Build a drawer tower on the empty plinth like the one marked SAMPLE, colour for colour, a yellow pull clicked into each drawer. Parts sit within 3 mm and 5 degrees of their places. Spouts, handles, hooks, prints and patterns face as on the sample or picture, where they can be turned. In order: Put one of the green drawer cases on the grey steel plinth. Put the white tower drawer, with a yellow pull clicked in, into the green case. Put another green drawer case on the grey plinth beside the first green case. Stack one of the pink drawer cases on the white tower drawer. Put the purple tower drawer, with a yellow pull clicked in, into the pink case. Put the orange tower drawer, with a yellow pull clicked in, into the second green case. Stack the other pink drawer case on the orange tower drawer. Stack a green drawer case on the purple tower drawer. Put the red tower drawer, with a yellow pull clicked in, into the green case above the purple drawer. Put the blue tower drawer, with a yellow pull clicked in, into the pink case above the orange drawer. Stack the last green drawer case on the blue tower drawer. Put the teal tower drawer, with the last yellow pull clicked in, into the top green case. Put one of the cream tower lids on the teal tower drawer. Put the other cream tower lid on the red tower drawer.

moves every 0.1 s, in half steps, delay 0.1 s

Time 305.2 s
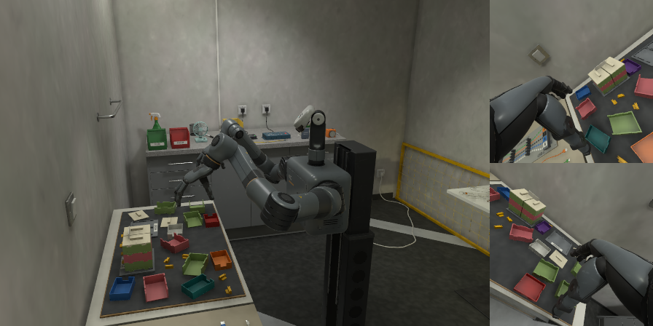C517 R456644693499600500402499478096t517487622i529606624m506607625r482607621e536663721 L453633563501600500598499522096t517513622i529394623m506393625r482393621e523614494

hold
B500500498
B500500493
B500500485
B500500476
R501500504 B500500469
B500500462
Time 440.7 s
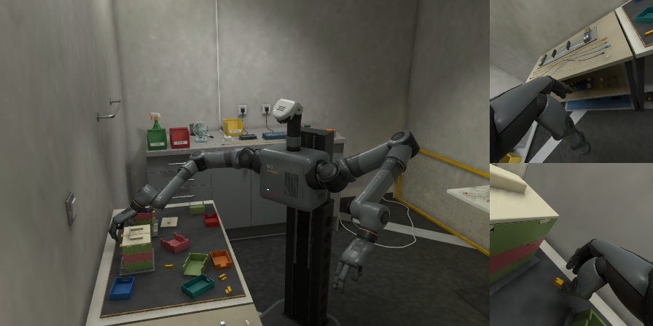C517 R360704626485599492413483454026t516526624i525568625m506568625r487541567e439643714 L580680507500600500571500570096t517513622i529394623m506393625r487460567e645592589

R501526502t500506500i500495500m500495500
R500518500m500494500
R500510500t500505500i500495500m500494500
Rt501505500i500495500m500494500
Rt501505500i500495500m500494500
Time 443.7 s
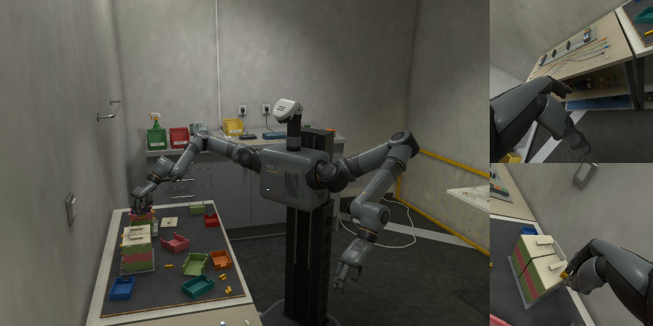C517 R391668613488598487436482425002t517536623i524555624m506554624r486542557e444617723 L580680507500600500571500570096t517513622i529394623m506393625r487460567e645592589

R593522462500466500500
R593530462499468498500e493512492
R595532463499468498500e489522489
R594530461497468499500
R593532462499468498500
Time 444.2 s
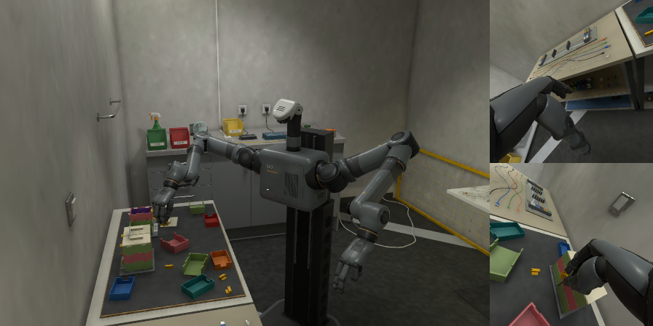C517 R417673603493598484462483409002t517536623i524555624m506554624r486542557e443620721 L580680507500600500571500570096t517513622i529394623m506393625r487460567e645592589

R593536462500468500500
R593536462500468500500
R592536460500468500500
R589536459499468498500
R589538459499468498500
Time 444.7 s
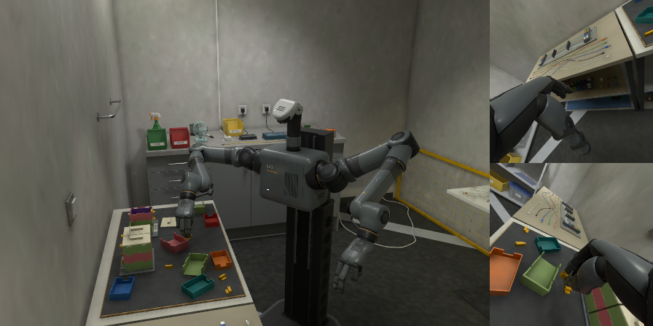C517 R442683592498598483490483402002t517536623i524555624m506554624r486542557e438635714 L580680507500600500571500570096t517513622i529394623m506393625r487460567e645592589

R589538459500468500500
R589538463500470500500
R584538467499472498500
R572534476499476498500
R556530485500482500500e501526470
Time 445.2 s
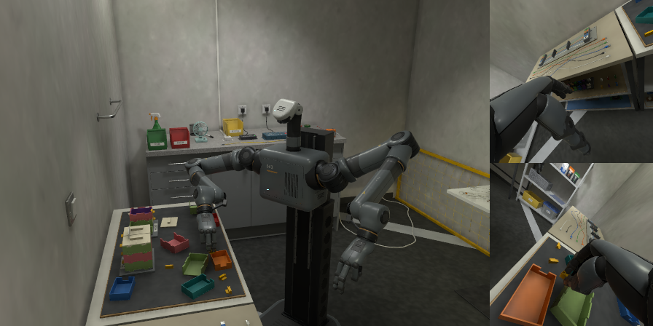C517 R466693582503598483518483403002t517536623i524555624m506554624r486542557e436650700 L580680507500600500571500570096t517513622i529394623m506393625r487460567e645592589

R539526489498488501500e502518478
R521522494498492501500
R510514498
hold
hold
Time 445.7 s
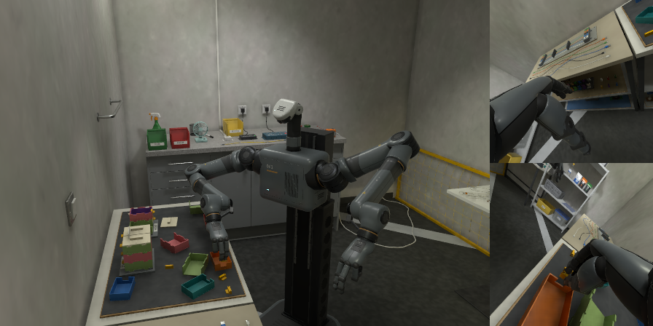C517 R475700579504598483528482406002t517536623i524555624m506554624r486542557e436655695 L580680507500600500571500570096t517513622i529394623m506393625r487460567e645592589

hold
hold
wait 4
R500508504500494500500
R500516506499488503500
R499514503
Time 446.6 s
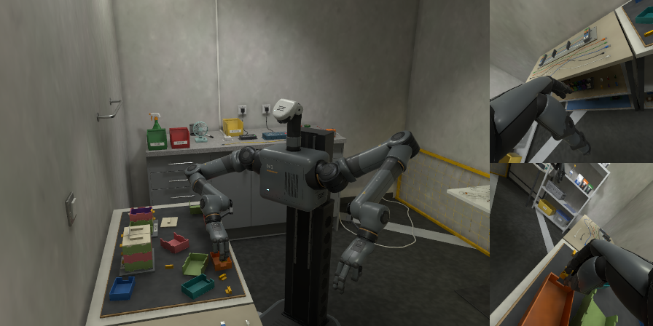C517 R475701579505598483531482407002t517536623i524555624m506554624r486542557e436655695 L580680507500600500571500570096t517513622i529394623m506393625r487460567e645592589

R501508497
R500506496
R500506496
R500506496
R499506496
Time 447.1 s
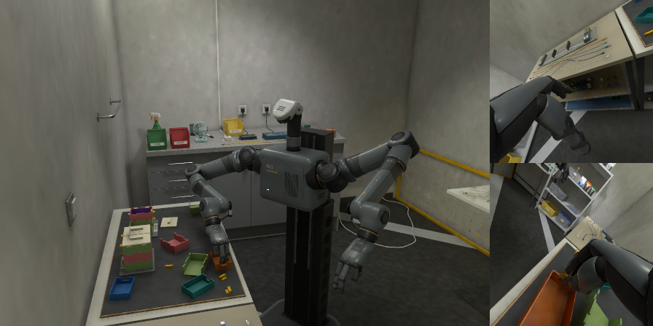C517 R475703579504598483533482407002t517536623i524555624m506554624r486542557e436656694 L580680507500600500571500570096t517513622i529394623m506393625r487460567e645592589

R498508501
R501508502t504532485i499482492
hold
R501500502
hold
R500500500
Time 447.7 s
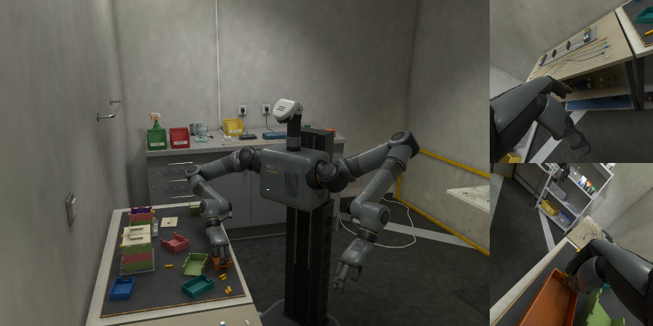C517 R475705579504598483533482407002t517536624i524555624m506554624r486542557e437657694 L580680507500600500571500570096t517513622i529394623m506393625r487460567e645592589

hold
R500504500
R500508500
R501512502
R501512502
R500512500
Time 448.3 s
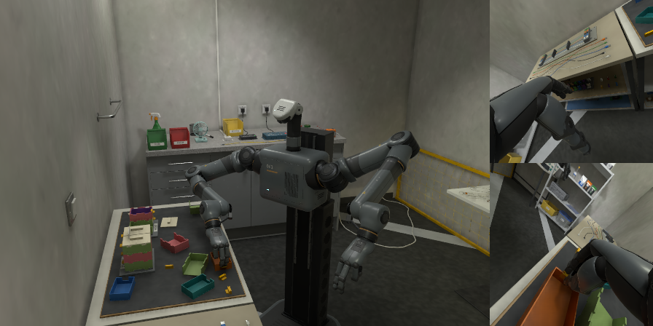C517 R475706579504598483533482407002t517536624i524555624m506554624r486542557e437657694 L580680507500600500571500570096t517513622i529394623m506393625r487460567e645592589

R500514500
R500514500502500499500
hold
hold
R499500503
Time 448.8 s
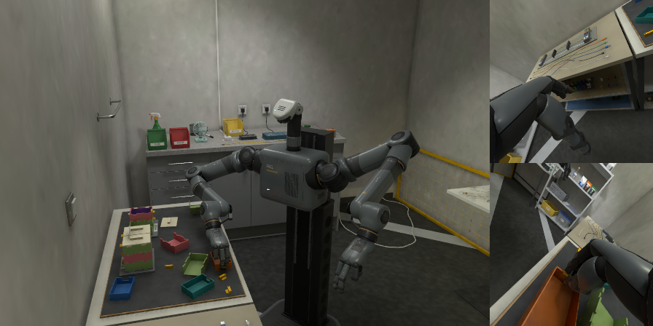C517 R475707578504598482534482408002t517536624i524555624m506554624r486542557e437658694 L580680508500600500571500570096t517513622i529394623m506393625r487460567e645592589

R499484503
R496460501502498499500
R490440508500494500500
R475436523502488499500
R458444536502480499500
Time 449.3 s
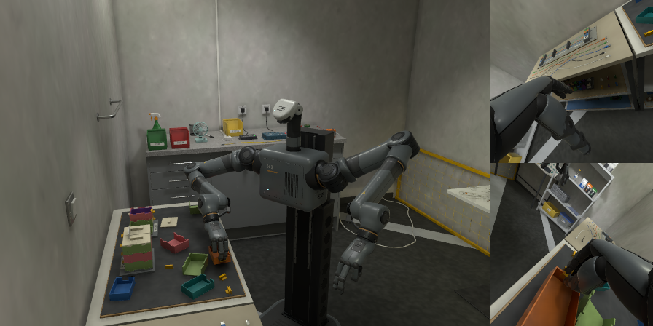C517 R474698580505598483536483408002t517536624i524555624m506554624r486542557e435652695 L580680507500600500571500570096t517513622i529394623m506393625r487460567e645592589

R441456547504472499500
R432468556503468497500
R427476561503466497500
R428482562506464498500
R428484562506462498500
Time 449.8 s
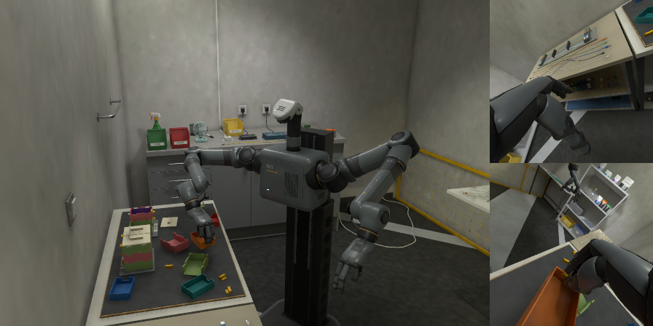C517 R457689594509599488559484421002t517536624i524555624m506554624r486542557e434634705 L580680507500600500571500570096t517513622i529394623m506393625r487460567e645592589

R426486563505462496500
R426488563503462497500
R426490563504462499500
R424490564506462500500
R426490563506464500500
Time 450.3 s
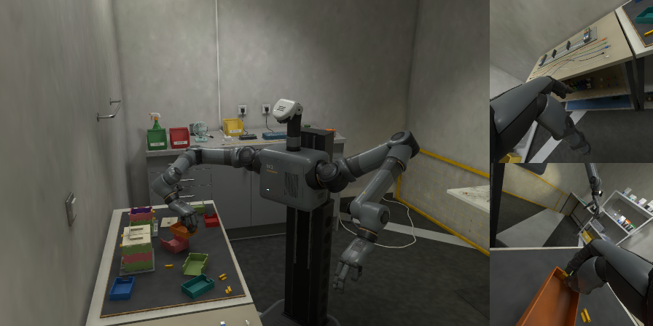C517 R438685611514599495582486445002t517536624i524555624m506554624r486542557e435633708 L580680507500600500571500570096t517513622i529394623m506393625r487460567e645592589

R426492563506464500500e493500483
R426494563505462502500e493500477 Le500502500
R426494563505462502500e493502477
R424496564507464502500
R424500564507464502500
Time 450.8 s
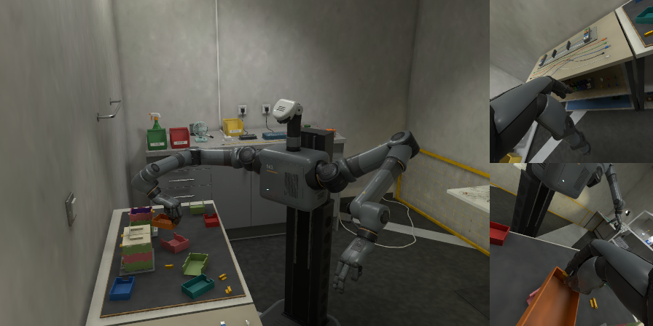C517 R419683628513599503596488474002t517536624i524555624m506554624r486542557e434633704 L580680507500600500571500570096t517513622i529394623m506393625r487460567e645592589

R428500562505464502500e494500472
R434502558505466502500e493478471 Le499498498
R440500551505468502500e491450467 Le500500500
R442502550505470502500e496436463
R441504553504472505500e495436459
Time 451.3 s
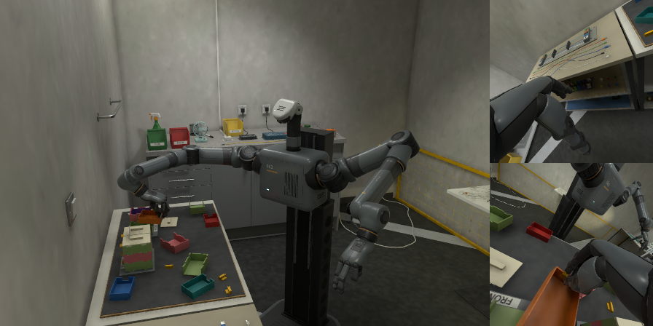C517 R401683643510599510599489504002t517536624i524555624m506554624r486542557e432629696 L580680507500600500571500570096t517513622i529394623m506393625r487460567e645592589

R442506550504472505500e499452460
R452512542503476503500e499476464
R467520530503484503500e499494475
R481526518501490502500
R492524507
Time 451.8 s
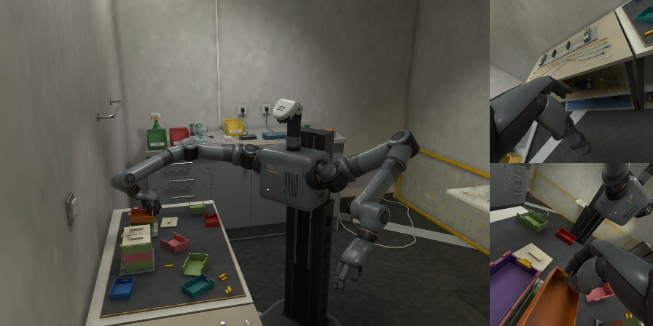C517 R389686654506599514597491524002t517536624i524555624m506554624r486542557e432620687 L580680507500600500571500570096t517513622i529394623m506393625r487460567e645592589

hold
R500504500
R500500500501500502500
hold
hold
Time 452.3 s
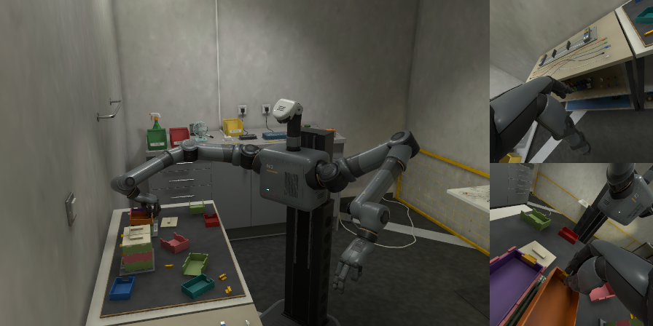C517 R388689655505599514597492525002t516536624i524555624m506554624r486542557e431621686 L580680507500600500571500570096t517513622i529394623m506393625r487460567e645592589

hold
Ri499481491m500485492
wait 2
R500508506
R498518511499500503500
R499520509
R499518503498500501500
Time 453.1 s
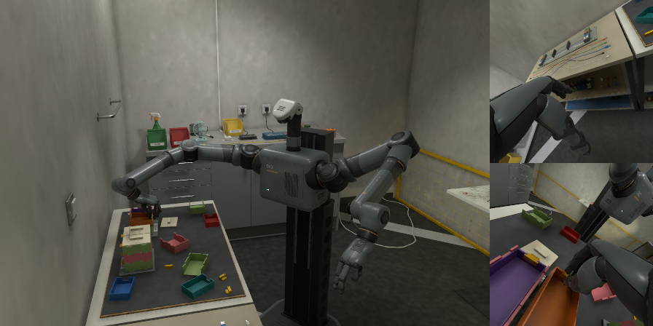C517 R388691656504599514597493525002t516536624i524555624m506554624r486542557e431622687 L580680507500600500571500570096t517513622i529394623m506393625r487460567e645592589

R500512496
R501506491496498500500
R502502495491498499500
R501502504489500498500
R499504509486500497500
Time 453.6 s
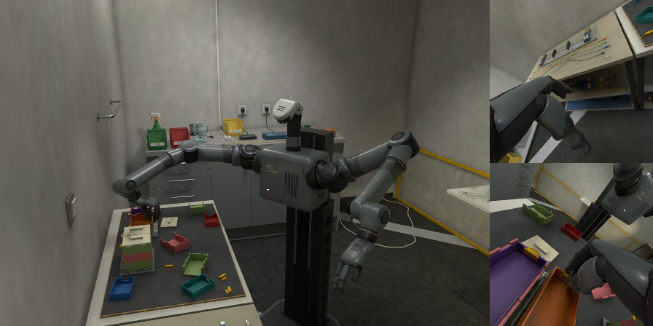C517 R388694655504599509596493526002t516536624i524555624m506554624r486542557e431623687 L580680507500600500571500570096t517513622i529394623m506393625r487460567e645592589

R501506508486500497500
R509504507490500497500
R517502506
R515500505
hold
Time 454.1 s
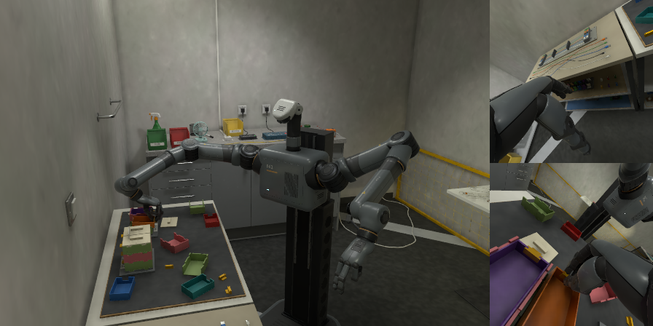C517 R390695657507600501596493527002t516536624i524555624m506554624r486542557e432622692 L580680507500600500571500570096t517513622i529394623m506393625r487460567e645592589

hold
hold
hold
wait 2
R500502500
R500508500499500498500
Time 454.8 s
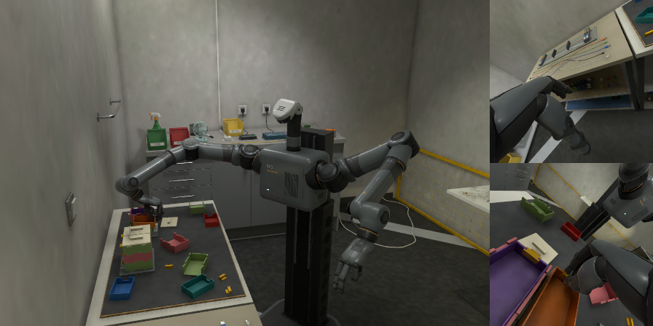C517 R391695657507600501596493527002t516536624i524555624m506554624r486542557e432621693 L580680507500600500571500570096t517513622i529394623m506393625r487460567e645592589

R498510501499502496500
R496510500499502496500
R495510498500500496500
R493510498502500493500
R493510498502500493500
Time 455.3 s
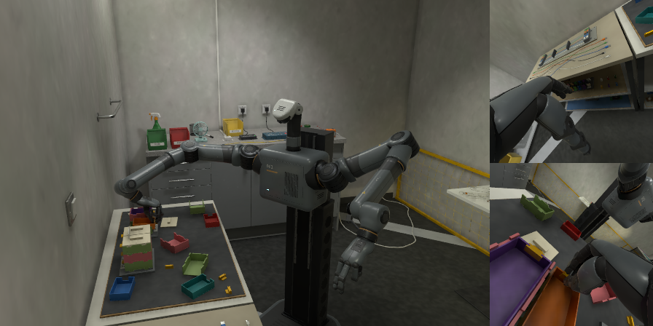C517 R390697657510600501596491526002t516536624i524555624m506554624r486542557e431624691 L580680507500600500571500570096t517513622i529394623m506393625r487460567e645592589

R493508498500500496500
R491508499
R490506497501500497500
R490506497
R492508497
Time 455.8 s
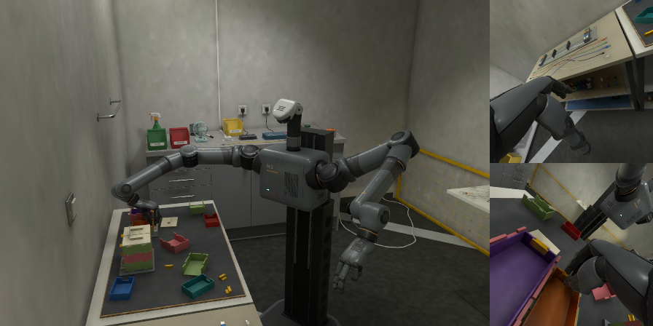C517 R388699657514599501596486526002t516536624i524555624m506554624r486542557e431628684 L580680507500600500571500570096t517513622i529394623m506393625r487460567e645592589

R493508498
R496504501500500500500
hold
hold
R500498500t504528488i499483492m500487494
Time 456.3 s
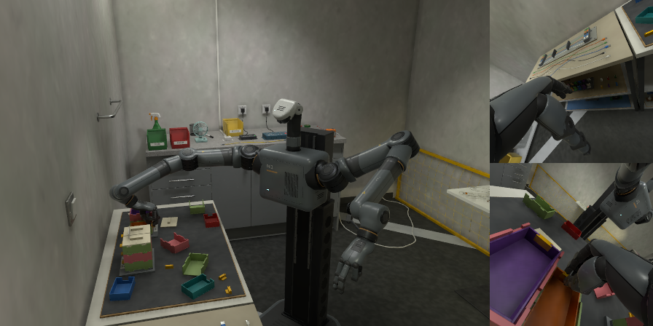C517 R386701656515599502596485526002t516536624i524555624m506554624r486542557e431630681 L580680507500600500571500570096t517513622i529394623m506393625r487460567e645592589

Rt502513496i499492497m500494497
Rt500499500i500501500m500501500
R500498500
Rt500499500i500502500m500502500
Rt500499500i500502500m500502500
Rt500497500i500504500m500504500
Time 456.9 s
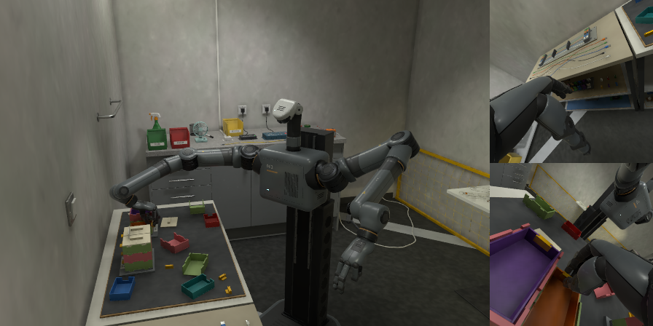C517 R386701656515599502596485526007t517533624i524557625m506556625r486542557e431630681 L580680507500600500571500570096t517513622i529394623m506393625r487460567e645592589

Rt500492499i501508500m500510500r500499504
Rt500494500r500499505
Rt500497500m500506500r500499505
Rr500499505
Ri500501500r500499505
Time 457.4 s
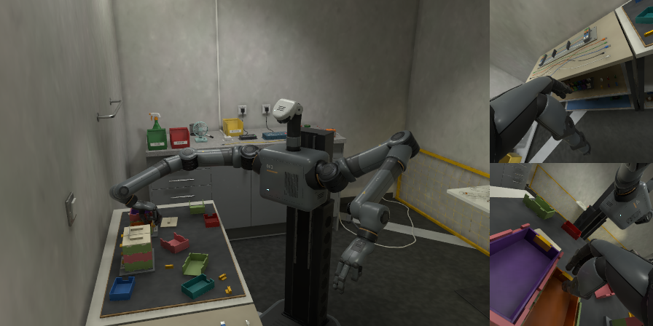C517 R386701656515599502596485526022t516527624i525565625m506566625r487541561e431630681 L580680507500600500571500570096t517513622i529394623m506393625r487460567e645592589

hold
hold
R500486500r500500501
R503472497500498500500e500478504
R517462489500494500500e499464515
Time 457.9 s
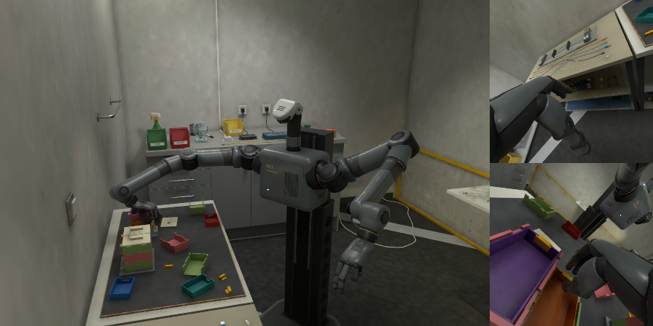C517 R386700656515599502596485526022t517527624i525566625m506566625r487540566e431630681 L580680507500600500571500570096t517513622i529394623m506393625r487460567e645592589

R534460478499486503500e502456532
R557468465498478507500
R574478452498472507500
R584492446498466507500
R589502442497464508500
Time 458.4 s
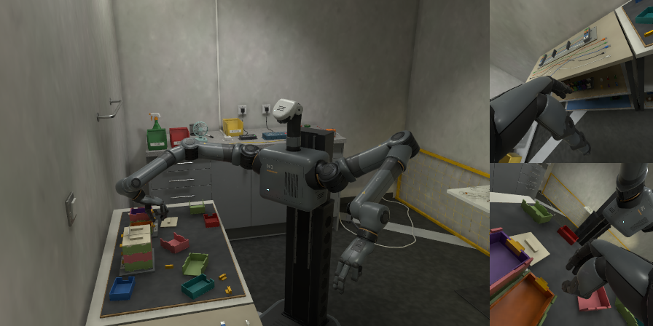C517 R397691649510599503591490540022t517527624i525566625m506566625r487540567e432619690 L580680507500600500571500570096t517513622i529394623m506393625r487460567e645592589

R590510444497466508500e502484499
R586516445496468506500e501486487
R573520455496472506500e499498486
R559520464497476503500e498504484
R541520473497482503500
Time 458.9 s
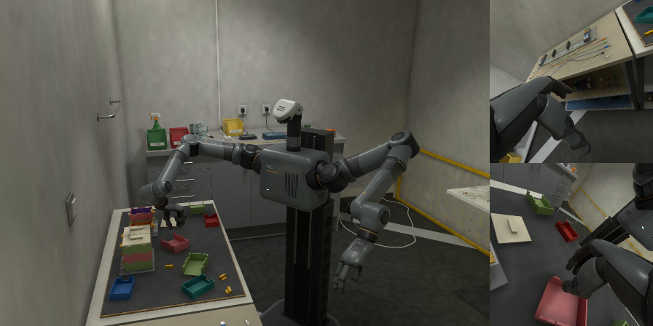C517 R419694634502600502575498566022t517527624i525566625m506566625r487540567e432616689 L580680507500600500571500570096t517513622i529394623m506393625r487460567e645592589

R527516481496490501500
R514508492498496501500
hold
R500500500
hold
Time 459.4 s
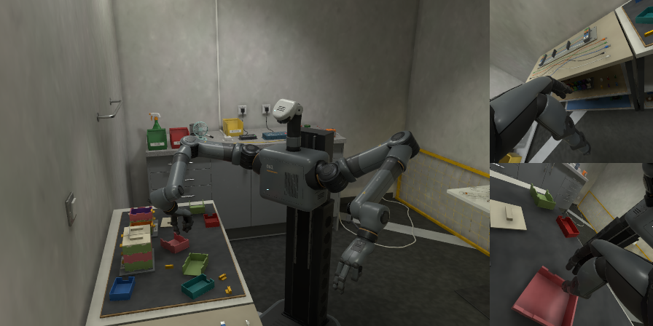C517 R426697630500600500569500573022t517527624i525566625m506566625r487540567e432617687 L580680507500600500571500570096t517513622i529394623m506393625r487460567e645592589

hold
hold
hold
R500510500
R499520498
R499526498499498498500
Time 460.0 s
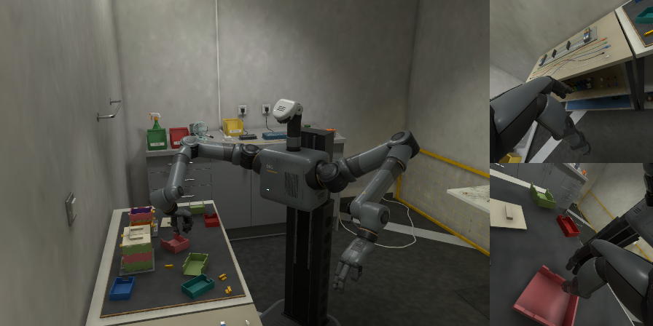C517 R426699630500600500569500573022t517527624i525566625m506566625r487540567e432617687 L580680507500600500571500570096t517513622i529394623m506393625r487460567e645592589

R499530498
R500528500500500500500
R500524500t500504500i500497500m500497500
R500518500t500506500i500495500m500495500
R500512500t500506500m500495500
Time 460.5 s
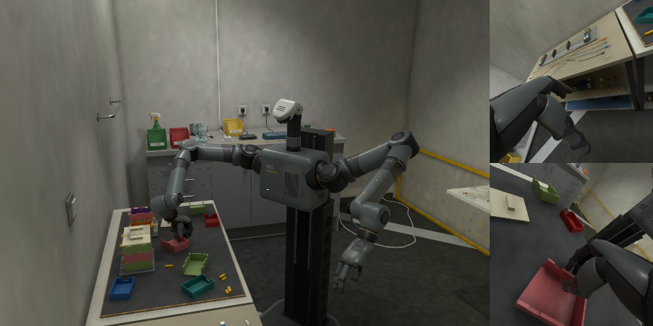C517 R426706629501600500568500573019t517529624i525565625m506565625r487540567e431621685 L580680507500600500571500570096t517513622i529394623m506393625r487460567e645592589

R500506500t500506500i500495500m500494500
Rt500505500i500495500m500494500
Rt500505500i500495500m500494500
Rt500505500i499494500m500494500
Rt500506500i499494500m500494500
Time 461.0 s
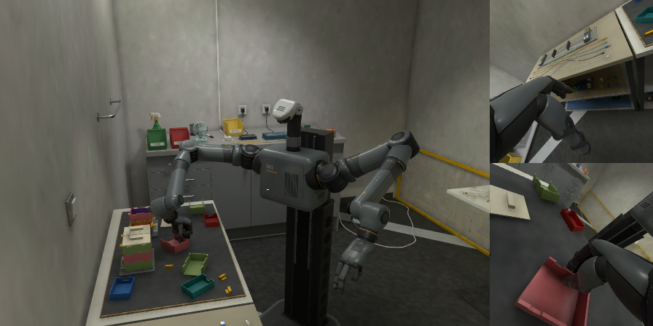C517 R426707629500600500568500573003t517537624i524557625m506556625r487540567e431622684 L580680507500600500571500570096t517513622i529394623m506393625r487460567e645592589

Rt500502499i500499499m500498499
Rt502514494i500495497m500494496r500500499
Rt504527488i499489495m500489493r500500497
Rt505533483i499484493m500485491
Rr500500497
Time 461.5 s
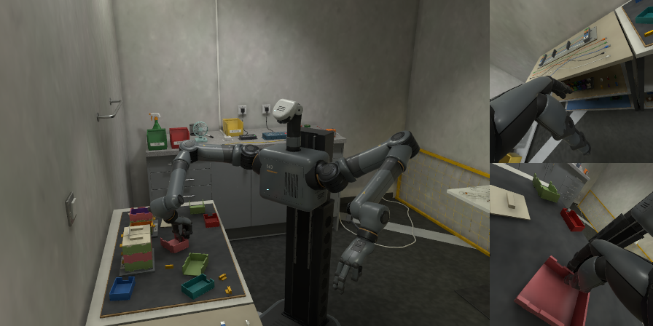C517 R426707629500600500568500573000t517540623i524555624m506554625r487540565e431622684 L580680507500600500571500570096t517513622i529394623m506393625r487460567e645592589

Rm500484491r500500497
Ri499483492r500500497
R500498500r500500497
R500486500
R500470500r500501497
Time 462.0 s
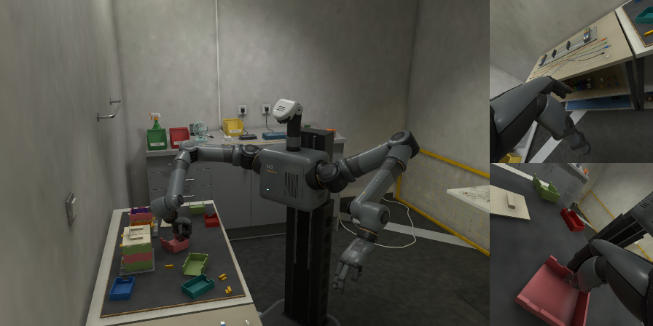C517 R426707629501600500568499573000t517540623i524555624m506554624r487540560e431622684 L580680507500600500571500570096t517513622i529394623m506393625r487460567e645592589

R498452501500502500500
R496436501500506500500e505468513
R489428504500514500500r500501498
R480426504500522500500
R474432506500530500500
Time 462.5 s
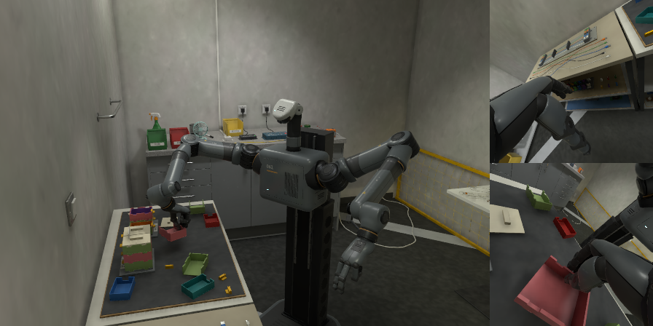C517 R424692630500600500573500568000t517540623i524555624m506554624r487542557e432615688 L580680507500600500571500570096t517513622i529394623m506393625r487460567e645592589

R471436507500534500500
R471440507500536500500
R470440505500536500500
R470442505500536500500
R471450507502536499500
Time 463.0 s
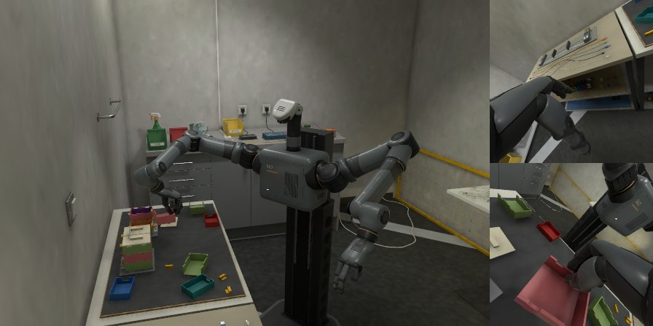C517 R416675631500600499591500541000t516540623i524555624m506554624r487542556e434611693 L580680507500600500571500570096t517513622i529394623m506393625r487460567e645592589

R471466507502536499500
R471482507500536500500e504492509
R469496508500536500500e504494509
R469502508501536502500e501498508
R471506507501534502500
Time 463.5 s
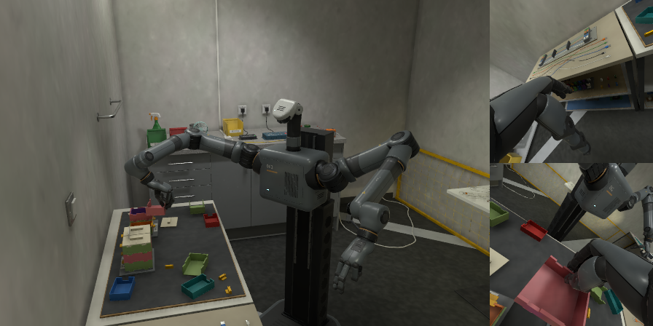C517 R408669634501600500600499508000t517540623i524555624m506554624r487542556e435609696 L580680507500600500571500570096t517513622i529394623m506393625r487460567e645592589

R471506507498534501500
R471508507498536501500
R471508507500536500500
R471508507501536502500
R471508507501536502500
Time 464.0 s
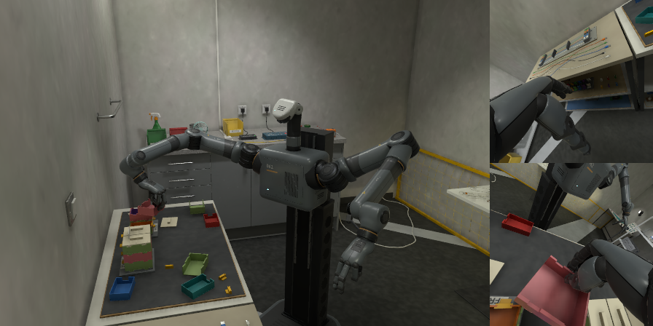C517 R400671636501600500597499475000t517540623i524555624m506554624r487542556e435610699 L580680507500600500571500570096t517513622i529394623m506393625r487460567e645592589

R471508507500536500500
R471510507500536500500
R471510507499536503500
R471510507499536503500
R471510507500536500500
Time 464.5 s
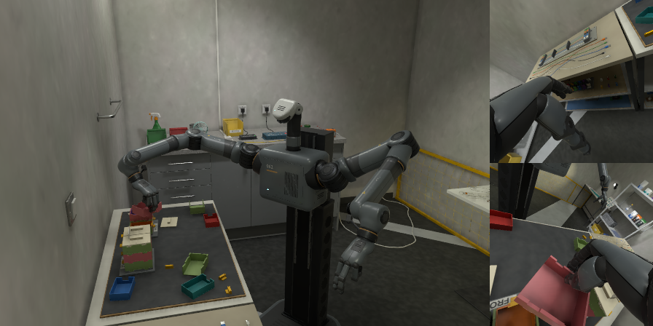C517 R392674637500600499583500444000t516540623i524555624m506554624r487542556e436611702 L580680507500600500571500570096t517513622i529394623m506393625r487460567e645592589

R471512507500534500500e502498506
R471512507500534500500e505496509
R471512507501536502500e504498511
R471514507501536502500
R471512507500536500500
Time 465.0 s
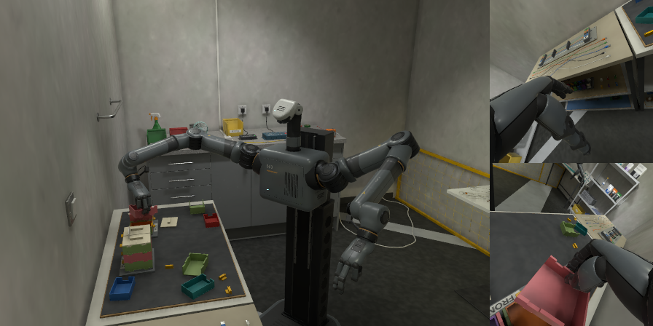C517 R384677639500600500560500420000t517540623i524555624m506554624r487542556e437611704 L580680507500600500571500570096t517513622i529394623m506393625r487460567e645592589

R471514507500536500500
R471516507501536502500
R471520507501534502500
R474522506498532501500
R481528505498524501500
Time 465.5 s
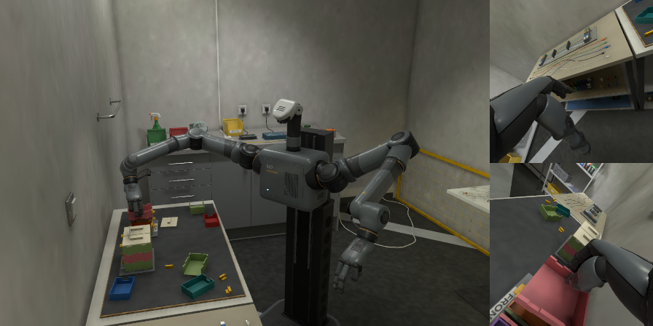C517 R376682641500600500531500405000t516540623i524555624m506554624r487542556e437612707 L580680507500600500571500570096t517513622i529394623m506393625r487460567e645592589

R489532504501516502500
R494532500501508502500
R498528501500504500500
R500516500
hold
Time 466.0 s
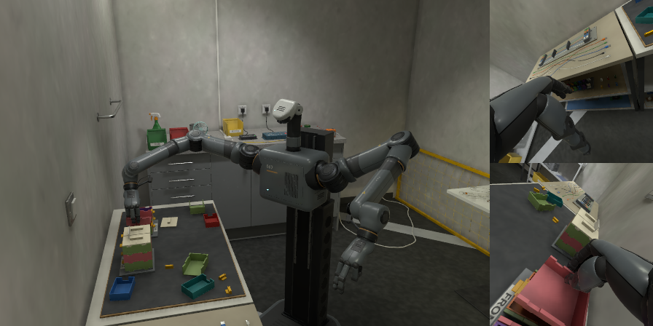C517 R373690642500600499520499402000t517540623i524555624m506554624r487542556e437614707 L580680507500600500571500570096t517513622i529394623m506393625r487460567e645592589

hold
hold
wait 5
R502504506500496500500
R502508512497494499500
R503510514497492499500
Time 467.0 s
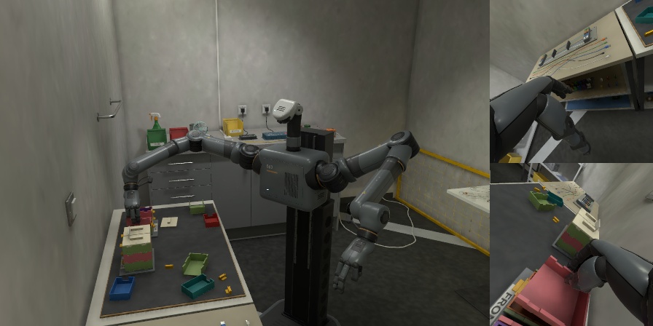C517 R374690642500600499521499402000t517540623i524555624m506554624r487542556e437614707 L580680507500600500571500570096t517513622i529394623m506393625r487460567e645592589

R502508512497494499500
R503510507499496498500
R501508504
R502508499
R502508499
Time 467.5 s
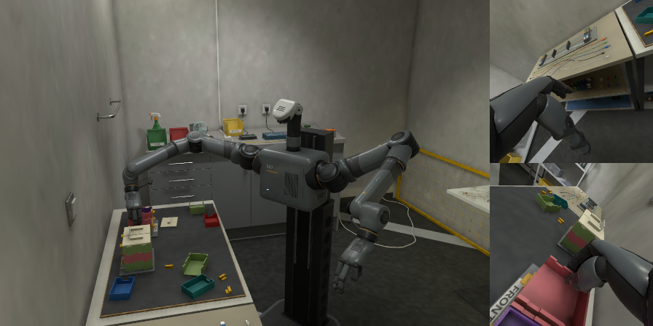C517 R374693645501600498526498403000t517540623i524555624m506554624r487542556e436616707 L580680507500600500571500570096t517513622i529394623m506393625r487460567e645592589

R502506499
R500506500
R500504500498500501500
R501504502
R501504502498500501500
